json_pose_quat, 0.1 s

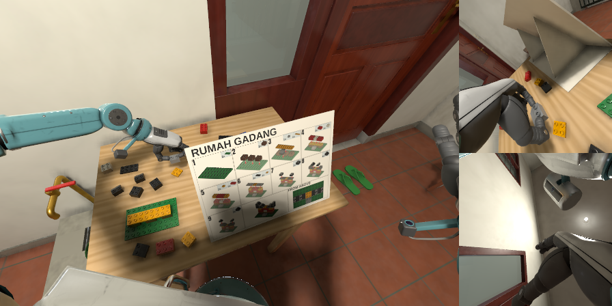R 377 -242 430, 90 22 38, -43 54 72, 96, tips 15 -12 123, 21 106 124, 4 106 125. L 489 257 90, 0 0 -100, -43 90 0, 16, tips 18 -25 107, 17 -67 108, 6 -45 63. Base. Head 10 52. Camera 154 13 585, 61 10 -78, 17 -99 0
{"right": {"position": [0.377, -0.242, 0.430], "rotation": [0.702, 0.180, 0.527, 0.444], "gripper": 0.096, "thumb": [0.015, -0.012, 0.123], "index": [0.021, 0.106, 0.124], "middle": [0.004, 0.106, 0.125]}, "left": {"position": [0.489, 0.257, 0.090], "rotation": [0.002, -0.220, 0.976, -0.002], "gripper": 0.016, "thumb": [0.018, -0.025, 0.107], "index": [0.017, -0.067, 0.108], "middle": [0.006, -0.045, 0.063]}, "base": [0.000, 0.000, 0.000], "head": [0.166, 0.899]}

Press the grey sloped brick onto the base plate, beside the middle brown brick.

{"left": {"position": [0.488, 0.257, 0.090], "gripper": 0.001, "thumb": [0.018, -0.035, 0.102], "index": [0.019, -0.056, 0.104], "middle": [0.006, -0.044, 0.063]}, "base": [-0.055, 0.016, 0.002]}
